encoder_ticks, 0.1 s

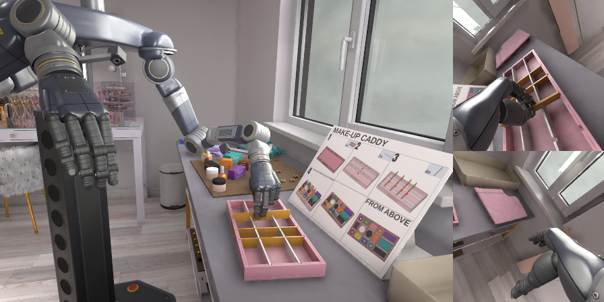R joints 81 69 -65 127 54 -100 48, 401 -331 1013, 0 0 -100, 94 -34 0, 96, tips 15 -12 123, 21 106 124, 4 106 125, -13 107 122, -28 104 102. L joints 41 31 -59 85 51 -67 -38, 512 100 787, 4 -5 -100, -58 82 -6, 0, tips 15 -40 125, 24 -54 126, 6 -55 125, -10 -43 56, -22 -42 51. Torso joints 558. Base. Camera 762 -609 1143, -43 87 -24, 89 45 2
2966,2828,1305,3492,2663,913,2599,96,15,-12,123,21,106,124,4,106,125,-13,107,122,-28,104,102,2516,2399,1372,3013,2624,1282,1616,0,15,-40,125,24,-54,126,6,-55,125,-10,-43,56,-22,-42,51,558,0,0,2048

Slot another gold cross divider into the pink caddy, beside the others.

2966,2828,1305,3492,2663,913,2599,96,15,-12,123,21,106,124,4,106,125,-13,107,122,-28,104,102,2510,2400,1374,2999,2629,1287,1612,0,17,-55,119,22,-47,123,6,-48,122,-11,-42,56,-21,-41,52,558,0,0,2048
